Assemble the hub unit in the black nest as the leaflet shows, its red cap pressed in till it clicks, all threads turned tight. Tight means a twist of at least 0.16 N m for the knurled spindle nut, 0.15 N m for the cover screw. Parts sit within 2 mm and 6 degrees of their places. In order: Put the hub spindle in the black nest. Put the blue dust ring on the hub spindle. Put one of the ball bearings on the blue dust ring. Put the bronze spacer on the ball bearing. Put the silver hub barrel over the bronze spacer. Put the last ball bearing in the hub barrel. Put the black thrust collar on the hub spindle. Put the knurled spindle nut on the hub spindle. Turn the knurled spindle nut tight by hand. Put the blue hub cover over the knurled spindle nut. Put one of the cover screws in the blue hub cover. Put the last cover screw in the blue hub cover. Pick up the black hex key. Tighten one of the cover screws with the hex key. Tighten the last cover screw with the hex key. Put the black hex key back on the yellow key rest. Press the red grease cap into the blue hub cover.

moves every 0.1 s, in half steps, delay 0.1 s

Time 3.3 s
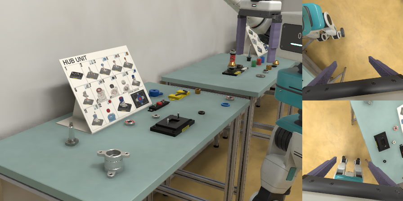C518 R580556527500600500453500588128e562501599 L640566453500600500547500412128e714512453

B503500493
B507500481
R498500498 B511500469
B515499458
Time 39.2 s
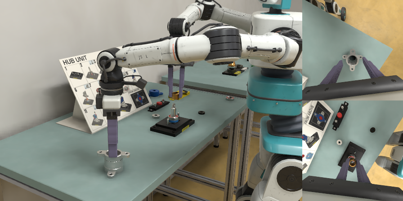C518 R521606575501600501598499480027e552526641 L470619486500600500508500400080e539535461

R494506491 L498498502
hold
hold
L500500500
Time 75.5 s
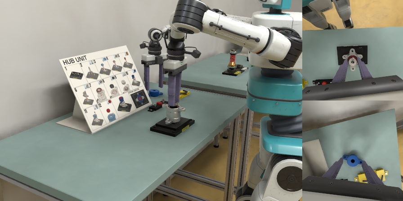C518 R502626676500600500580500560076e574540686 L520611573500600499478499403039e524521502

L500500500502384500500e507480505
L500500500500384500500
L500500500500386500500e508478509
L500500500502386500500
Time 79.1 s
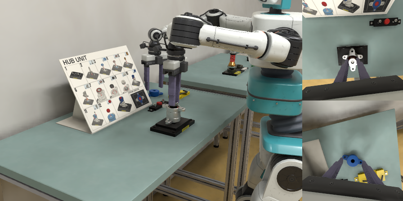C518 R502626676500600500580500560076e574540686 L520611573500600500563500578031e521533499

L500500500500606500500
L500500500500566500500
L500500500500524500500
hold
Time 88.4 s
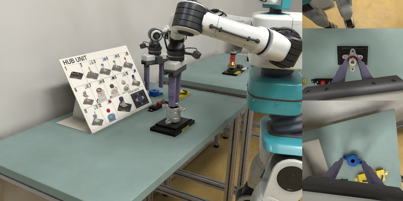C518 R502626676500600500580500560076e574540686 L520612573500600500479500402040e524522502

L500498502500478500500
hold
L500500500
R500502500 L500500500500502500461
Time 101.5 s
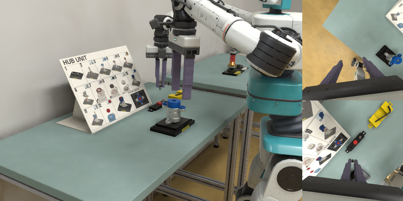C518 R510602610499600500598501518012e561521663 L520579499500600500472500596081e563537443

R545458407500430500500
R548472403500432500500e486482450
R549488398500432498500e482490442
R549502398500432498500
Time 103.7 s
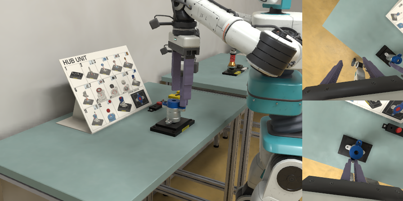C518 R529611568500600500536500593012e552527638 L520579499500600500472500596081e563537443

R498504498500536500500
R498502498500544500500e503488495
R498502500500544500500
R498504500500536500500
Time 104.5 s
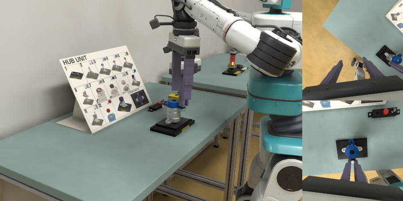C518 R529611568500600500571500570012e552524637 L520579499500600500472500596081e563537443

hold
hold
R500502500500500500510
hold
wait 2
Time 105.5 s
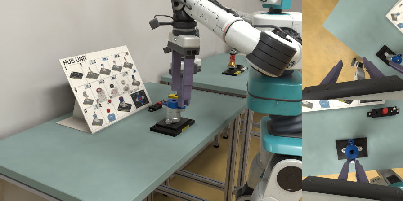C518 R529611568500600500572500570022e552524637 L520579499500600500472500596081e563537443

R497460507500502500500
R493436528500514500500
R489422555500524500500
R482430583500534500500
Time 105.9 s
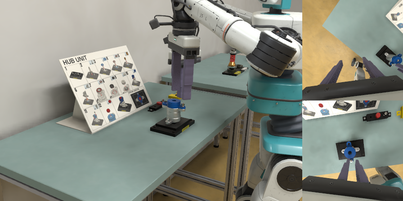C518 R527598574499600500578501562022e556518643 L520579499500600500472500596081e563537443

R478448602500542500500e534468577
R474472613500544498500e536480580
R472494618500546498500
R474516617502546498500
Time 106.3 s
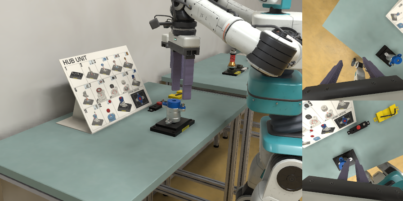C518 R522591599500600499594501533022e564514661 L520579499500600500472500596081e563537443

R474530613502544500500
R475546609502544500500
R476558605502544500500
R476572596502544500500e518530541
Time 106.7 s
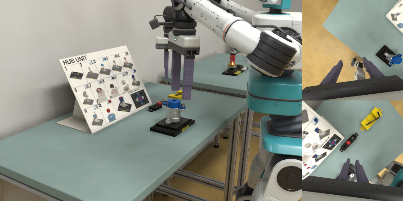C518 R517600623500600500600500499022e570519675 L520579499500600500472500596081e563537443

R478582586500544502500e513532532
R484588573500540502500
R487590560500534500500
R490574543502524500500
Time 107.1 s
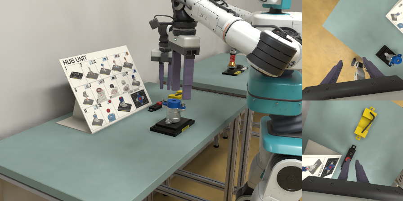C518 R513620640501600499595499469022e571528681 L520579499500600500472500596081e563537443

R493550526502514502500
R496522511
R500506502
hold
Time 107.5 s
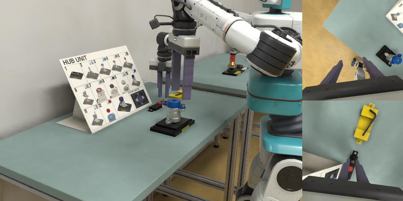C518 R513626643500600500593500463022e571531682 L520579499500600500472500596081e563537443

R500500500
hold
R500508500500502500500
R500516498
R502520498500502500500
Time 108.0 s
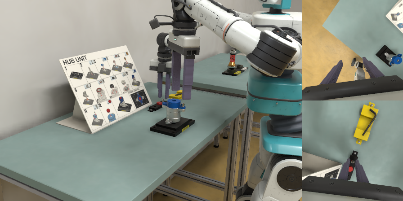C518 R513628643500600500593500462022e571532681 L520579499500600500472500596081e563537443

R502518500498504500500
R502512500
R500504500
hold
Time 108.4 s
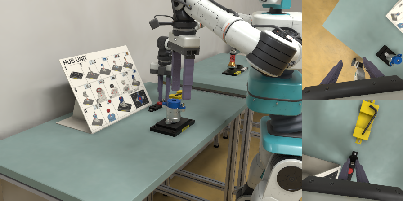C518 R513631643500600499592500461022e570534682 L520579499500600500472500596081e563537443

hold
R500500500500500500478
hold
hold
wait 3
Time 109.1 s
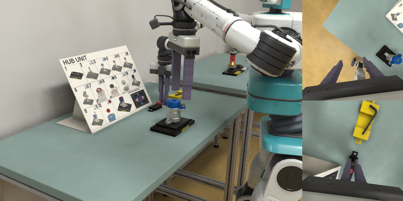C518 R513631643500600499592500461012e570534682 L520579499500600500472500596081e563537443

R500494500
R500484500
R500470492500494500500
R500458478500484500500
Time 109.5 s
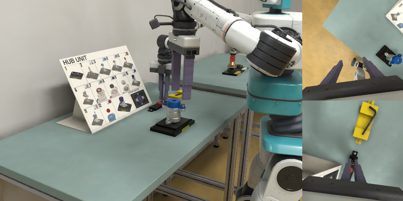C518 R513627642500600499593500462012e571532682 L520579499500600500472500596081e563537443

R497446456502466500500
R498434431502444500500e481466465
R499432414500428500500e477466458
R499438404500422498500
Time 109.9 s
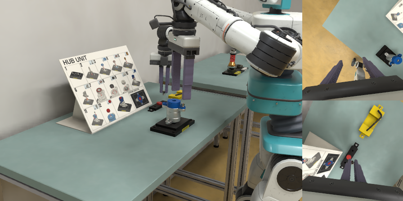C518 R512614628499600500600501501012e568525675 L520579499500600500472500596081e563537443

R498446400500420498500
R497454394500420500500
R497464391500420500500
R499472390500420500500
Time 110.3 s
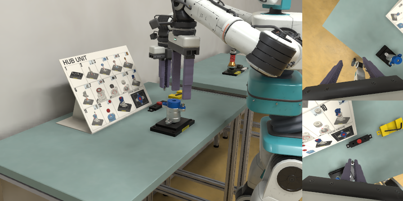C518 R512603605500600500581499559012e560523661 L520579499500600500472500596081e563537443

R499482390498422500500e470498420
R499492390498428500500e471506414
R498502409498444500500e478514429
R499516443498468500500
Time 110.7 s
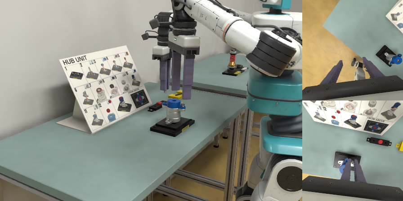C518 R511601582501600500540499592012e553525643 L520579499500600500472500596081e563537443

R499516474498486502500
R498508492
R500502498
R500502500500500500500
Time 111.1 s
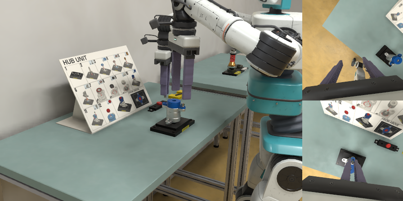C518 R511603579500600500534500594012e552526641 L520579499500600500472500596081e563537443

hold
R500502502
R501504504
R501516504
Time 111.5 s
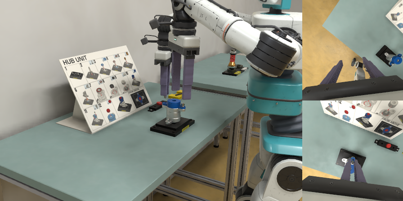C518 R511604579500600500534500594012e552526641 L520579499500600500472500596081e563537443

R500532502
R500536500
R500528498
R500516500
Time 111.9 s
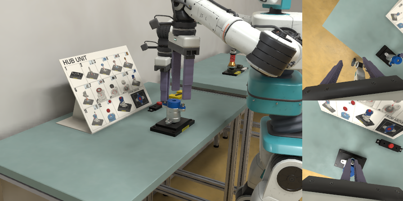C518 R511611579500600500534500594012e551530641 L520579499500600500472500596081e563537443

hold
R500504500500510500500
R500504502500528500500
R500504502500542500500
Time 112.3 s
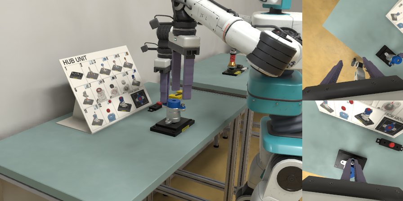C518 R511611579500600500543500590012e551530641 L520579499500600500472500596081e563537443

R500504502500546500500
R500504502500542500500
R500504502500532500500
R500504500500520500500
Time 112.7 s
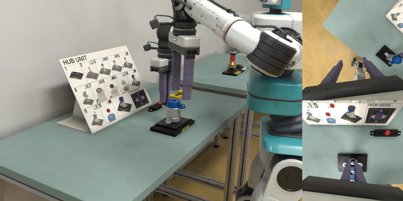C518 R511611579500600500568500573012e552529641 L520579499500600500472500596081e563537443

hold
hold
R500504500500500500510
hold
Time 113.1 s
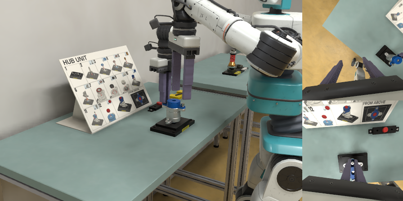C518 R511611579500600500571500571012e552529641 L520579499500600500472500596081e563537443

hold
hold
R502496502
R503480505
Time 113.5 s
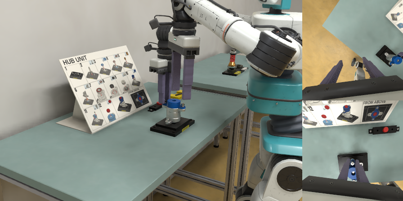C518 R511611579500600500571500571022e552529641 L520579499500600500472500596081e563537443

R505468515502496500500
R519474555505482495500
R534486597509466492500e522480569
R538496619513452491500e527482576
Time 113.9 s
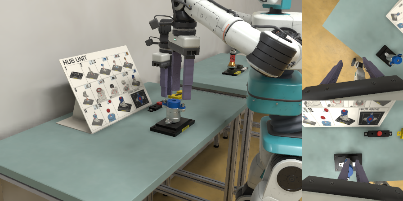C518 R516606591502600503560496580022e555525650 L520579499500600500472500596081e563537443

R541504624518444490500
R541510624520442490500
R539514625521440492500
R537518625522440496500e542492567
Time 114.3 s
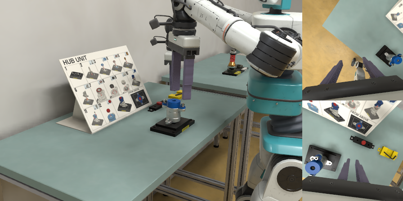C518 R525608618504598518520481596022e562523667 L520579499500600501472499596081e563537443

R535520624522440498500e548490566
R532524622522440500500e554496569
R532528620523442502500e561504571
R530534618522442506500e574510575
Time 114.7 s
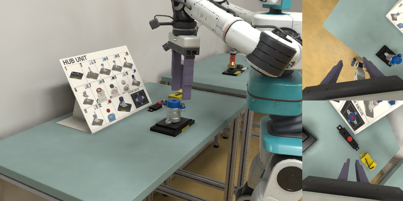C518 R532613645491594533477466591022e575523683 L520579499500600501472499596081e563537443

R529538615520442508500
R528544609518446509500e602546582
R525550597514454507500e611570576
R520544571509468506500e594564553
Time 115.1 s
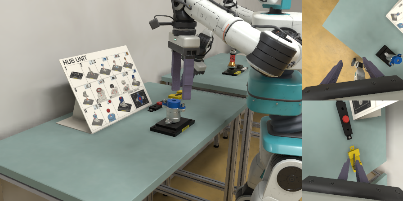C518 R539623669471588537446453570022e598532700 L520579499500600501472499596081e563537443

R513532544507482505500e561538529
R506516519504492501500e524516509
hold
hold
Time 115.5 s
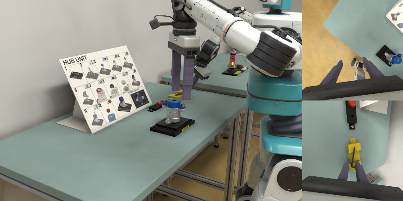C518 R541627675466587536441450563022e606538704 L520579499500600500472500596081e563537443

R500500500
R498502502500500502493
R497510505
R493518507
R492520510500502500500
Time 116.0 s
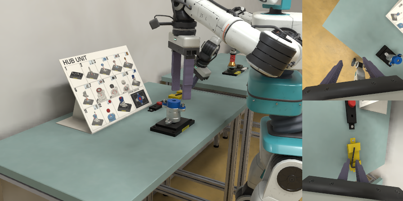C518 R540629675465586537441450563022e606539704 L520579499500600500472500596081e563537443

R493520507
R495512505
hold
hold
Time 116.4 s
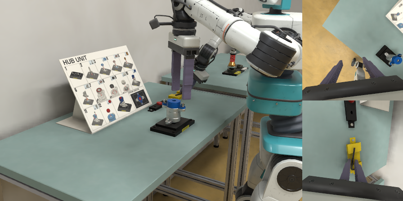C518 R539632677466586537442450564015e604539703 L520579499500600500472500596081e563537443

hold
hold
hold
R500500500500500500485
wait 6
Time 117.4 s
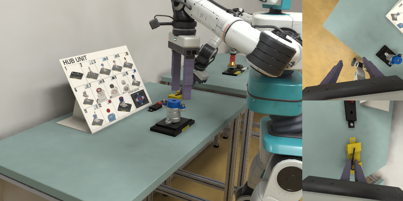C518 R539632677466586537442450564006e605539703 L520579499500600500472500596081e563537443

hold
R500490500
R500474500
R498458482495504497500
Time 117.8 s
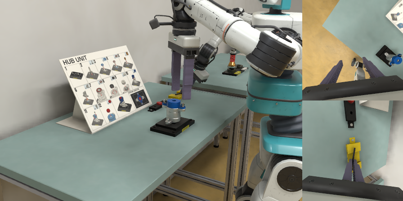C518 R539629677466586537442450564005e606539704 L520579499500600500472500596081e563537443

R497448452487514488500
R493444422475524478500
R492442398462532473500
R491444382453538471500
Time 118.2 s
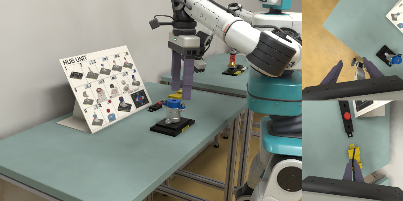C518 R537617661483596524448471580005e596531699 L520579499500600500472500596081e563537443

R489448374447542472500e447478468
R486454366444542476500e458488474
R483458363441542481500
R481464363440544485500
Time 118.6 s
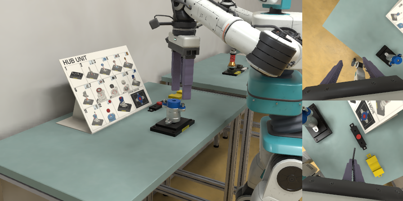C518 R534607633503599486475515596005e586529693 L520579499500600500472500596081e563537443

R477466364439544490500
R473468363438542496500e495534503
R470472361439544500500e502534508
R466476362438544504500e502540508
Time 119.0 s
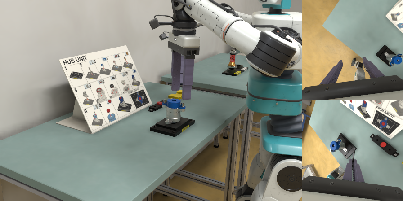C518 R529600602496583444506556583005e584536693 L520579499500600500472500596081e563537443

R465480366439544510500
R468486378447538513500
R473496395460530512500
R480506422473520509500e458482465
